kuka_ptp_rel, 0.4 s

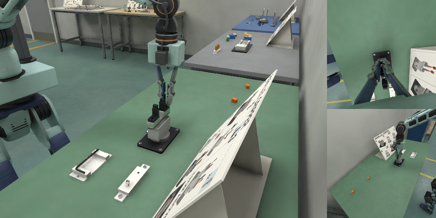R joints -18 47 11 69 -9 65 -77, 592 250 121, 0 -1 -100, 96 29 0, 9. Torso joints 385. Base. Camera 995 -299 455, -53 70 -48, 80 60 0

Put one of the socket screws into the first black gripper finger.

PTP_REL {A1 -4.41, A2 0.52, A3 -8.60, A4 -1.54, A5 7.36, A6 0.13, A7 38.33}
GRIP(7.0)
